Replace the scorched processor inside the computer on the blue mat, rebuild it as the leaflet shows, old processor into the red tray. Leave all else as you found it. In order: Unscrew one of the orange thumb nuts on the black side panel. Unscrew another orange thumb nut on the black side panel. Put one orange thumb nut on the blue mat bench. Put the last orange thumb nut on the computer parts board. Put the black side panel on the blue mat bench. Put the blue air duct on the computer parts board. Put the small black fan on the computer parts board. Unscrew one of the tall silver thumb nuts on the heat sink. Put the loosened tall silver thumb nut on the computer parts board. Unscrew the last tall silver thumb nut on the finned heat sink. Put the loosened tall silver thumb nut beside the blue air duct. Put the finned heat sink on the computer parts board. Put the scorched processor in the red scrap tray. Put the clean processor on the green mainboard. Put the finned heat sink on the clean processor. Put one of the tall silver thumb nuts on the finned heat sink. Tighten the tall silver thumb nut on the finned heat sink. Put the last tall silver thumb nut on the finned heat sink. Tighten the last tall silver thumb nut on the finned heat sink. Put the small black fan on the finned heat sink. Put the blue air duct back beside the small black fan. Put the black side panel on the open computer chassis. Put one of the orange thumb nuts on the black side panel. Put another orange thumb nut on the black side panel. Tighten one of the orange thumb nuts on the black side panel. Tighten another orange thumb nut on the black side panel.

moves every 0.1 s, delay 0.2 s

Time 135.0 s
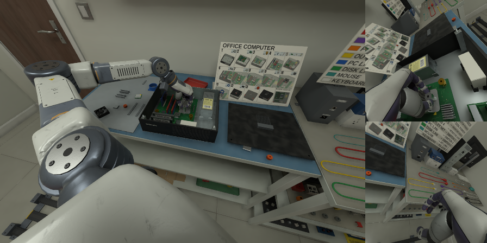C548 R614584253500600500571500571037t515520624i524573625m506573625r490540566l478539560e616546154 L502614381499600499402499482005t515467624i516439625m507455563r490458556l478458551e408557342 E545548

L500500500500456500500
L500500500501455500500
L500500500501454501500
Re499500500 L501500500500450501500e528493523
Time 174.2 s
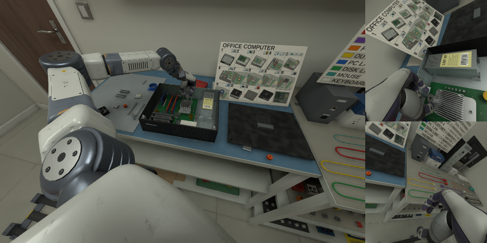C548 R614584253500600500571500571037t515520624i524573625m506573625r490540566l478539560e616546154 L507611401499600500411499455013t515473624i515433625m507457574r490460565l479461560e416553348 E545548

L500499501500549500500e527505517
L500500500500554500500
L500502499500559500500
L501500500500563500500
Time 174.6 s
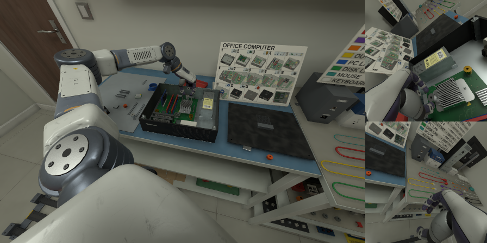C548 R614584253500600500571500571037t515520624i524573625m506573625r490540566l478539560e616546155 L507610401499600500401499515013t515473624i515433625m507457574r490460566l479461560e423553353 E545548

L501500500500566500500
L501500500499567501500e572498515
L500501500500567501500
L500500500500566501500
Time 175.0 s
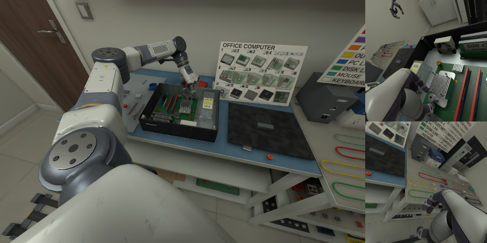C548 R614584253500600500571500571037t515520624i524573625m506573625r490540566l478539560e616546154 L507610401501600500446500584013t515473624i515433625m507457574r490460566l479461560e443555361 E545548

Re499501500 L500500499500563502500e546488501
L500499500501559502500e535479499
L499502501501543502500t500496500i500504500
L498508501501522501500
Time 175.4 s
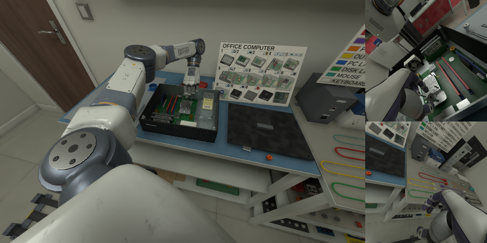C548 R614584253500600500571500571037t515520624i524573625m506573625r490540566l478539560e616546154 L507612401501600499529500596013t515473624i515433625m507457574r490460566l479461560e466554363 E545548

L499510501i500505500e503501500
L499507501t500497500i500505500e501500500
L500501500500500501500t500497500i500501500e502497499
Li500500499
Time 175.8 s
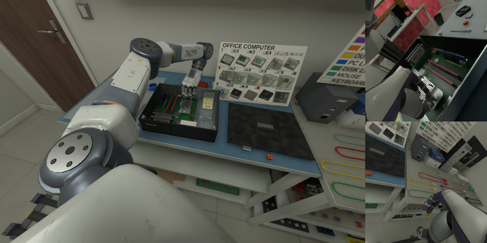C548 R614584253500600500571500571037t515520624i524573625m506573625r490540566l478539560e616546154 L507614401501600500555500583008t515469624i515437626m507457574r490460566l479461560e471550363 E545548

Li501505499
Lt501493498i502511497m500500498r500500498l500500498
L500500500500494500500t501488496i502516496m500500497r500500497
L500500500500473500500t501487496i502515495m500500497l501500497
L500500501500450500500t501486496m500500497r500500497l501499497
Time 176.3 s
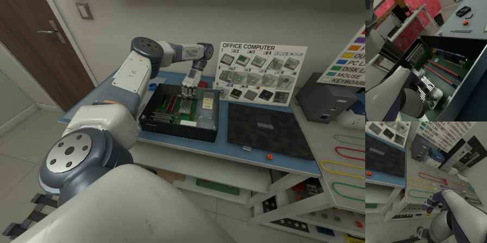C548 R614584253500600500571500571037t515520624i524573625m506573625r490540566l478539560e616546154 L507614401500600500555500583006t515468624i516438626m507457574r490460565l479461559e471550363 E545548

L499500501500437500500m500500497r500500497e466504501
L499500501500435500500m500500497l500500498
L499500500501434499500i502514495m500500497r500500497l500500498
L500500500501434499500e430498489
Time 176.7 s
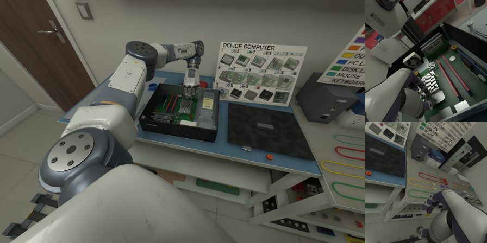C548 R614584253500600500571500571037t515520624i524573625m506573625r490540566l478539560e616546154 L507614401500600500503500600005t514468624i515439625m507456570r490460562l479460556e465552363 E545548

L499499500500434499500m500500497r500499497l500499498
L499500500500436499500
L499500500500439499500t503486496m500500497r500499498l500499498e442501477
L500499500501444499500
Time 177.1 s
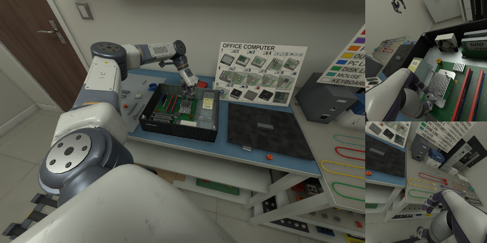C548 R614584253500600500571500571037t515520624i524573625m506573625r490540566l478539560e616546154 L507614401499600500425499566005t514468624i516440625m507456567r490460559l479460554e440551360 E545548

L500500499501451499500
L500500499501455499500m500499498r499499499l500499499
L500500499500458499500
L500500499500460500500
